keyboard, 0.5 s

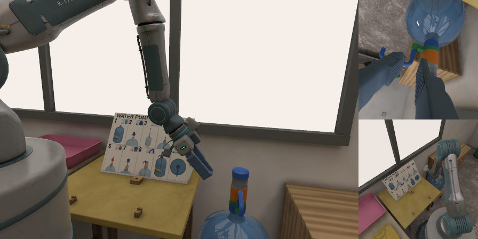R 102 309 653, 61 79 -6, 13 -2 99, 24. Base. Camera 465, 1 21 98, 100 -3 0

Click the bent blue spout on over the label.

esc
